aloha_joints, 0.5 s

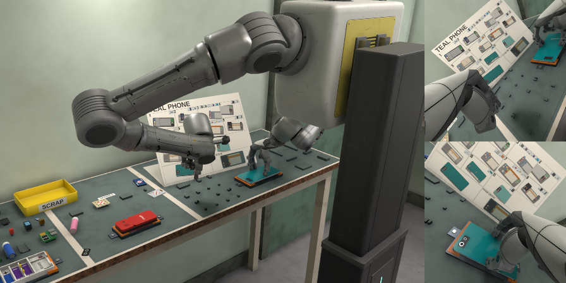R joints 33 47 -99 122 -11 -84 113, 400 -153 37, 1 0 -100, 99 -12 1, 47, tips 13 19 134, 26 82 136, 7 83 136, -11 44 71. L joints 40 58 -98 130 -7 -60 86, 410 145 98, 0 0 -100, -89 45 0, 0, tips 23 -48 87, 19 -52 135, 6 -47 80, -11 -43 72. Torso joints 899. Base. Camera -518 901 697, 69 -62 -37, -66 -75 2
[0.698, 1.017, -1.716, 2.273, -0.127, -1.040, 1.505, 0.00, 0.023, -0.048, 0.087, 0.019, -0.052, 0.135, 0.006, -0.047, 0.080, -0.011, -0.043, 0.072, 0.574, 0.813, -1.729, 2.132, -0.194, -1.470, 1.977, 0.46, 0.013, 0.019, 0.134, 0.026, 0.082, 0.136, 0.007, 0.083, 0.136, -0.011, 0.044, 0.071, 0.899, 0.000, 0.000, 0.000]

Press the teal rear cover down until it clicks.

[0.700, 1.016, -1.715, 2.270, -0.122, -1.037, 1.505, 0.00, 0.023, -0.048, 0.087, 0.018, -0.052, 0.135, 0.006, -0.047, 0.080, -0.011, -0.044, 0.072, 0.561, 0.801, -1.735, 2.093, -0.208, -1.448, 1.988, 0.45, 0.014, 0.019, 0.134, 0.026, 0.083, 0.136, 0.007, 0.082, 0.136, -0.011, 0.044, 0.071, 0.899, 0.000, 0.000, 0.000]
